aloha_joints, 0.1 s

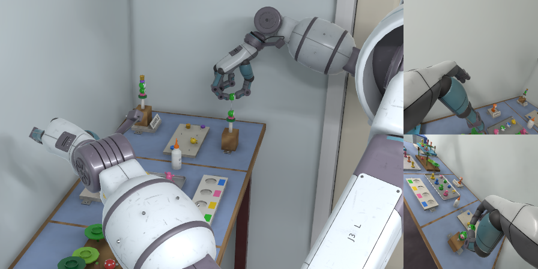R joints 19 47 2 94 73 -78 -35, 606 -474 958, -3 6 -100, 77 64 1, 6, tips 25 38 133, 27 74 135, 9 56 78. L joints 15 54 -9 119 65 -37 43, 635 252 1129, 27 -72 -63, -95 -10 -29, 119, tips 21 13 152, 30 -130 154, 6 -130 154. Torso joints 570. Base. Camera -76 1231 1762, 37 -81 -45, -91 -42 2
[0.266, 0.947, -0.154, 2.069, 1.137, -0.646, 0.747, 1.00, 0.021, 0.013, 0.152, 0.030, -0.130, 0.154, 0.006, -0.130, 0.154, 0.329, 0.822, 0.039, 1.645, 1.270, -1.366, -0.616, 0.05, 0.025, 0.038, 0.133, 0.027, 0.074, 0.135, 0.009, 0.056, 0.078, 0.570, 0.000, 0.000, 0.000]

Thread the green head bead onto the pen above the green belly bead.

[0.266, 0.947, -0.154, 2.069, 1.137, -0.646, 0.747, 1.00, 0.021, 0.013, 0.152, 0.030, -0.130, 0.154, 0.006, -0.130, 0.154, 0.328, 0.821, 0.038, 1.643, 1.270, -1.363, -0.619, 0.00, 0.026, 0.046, 0.130, 0.029, 0.065, 0.131, 0.009, 0.056, 0.078, 0.570, 0.000, 0.000, 0.000]
